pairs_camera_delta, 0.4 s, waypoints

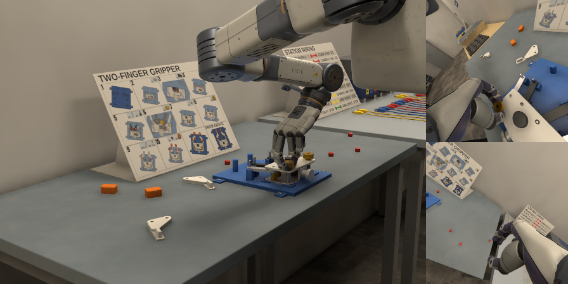R 516 -293 1592, 2 97 24, -72 -15 67, 33, tips 15 23 124, 24 71 125, 7 70 125, -10 40 66, -21 39 60. L 180 48 1336, 2 97 24, 76 -17 62, 19, tips 16 -29 124, 24 -63 125, 6 -63 125, -10 -40 60, -21 -40 54. Base. Camera 1233, -2 -97 -24

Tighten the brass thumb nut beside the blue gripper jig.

R: position x=+0 y=+0 z=+0 thumb thumb_x=+0 thumb_y=+0 thumb_z=+0 ring ring_x=+0 ring_y=+0 ring_z=+0 little little_x=+1 little_y=+0 little_z=-1 | L: position x=+0 y=+0 z=+0 rotation rx=+0.7 ry=+51.0 rz=+12.9 grip=-15 thumb thumb_x=+0 thumb_y=-11 thumb_z=-3 index index_x=-1 index_y=+6 index_z=-2 middle middle_x=+0 middle_y=+5 middle_z=-2 ring ring_x=+0 ring_y=-1 ring_z=-3 little little_x=+0 little_y=-2 little_z=-3
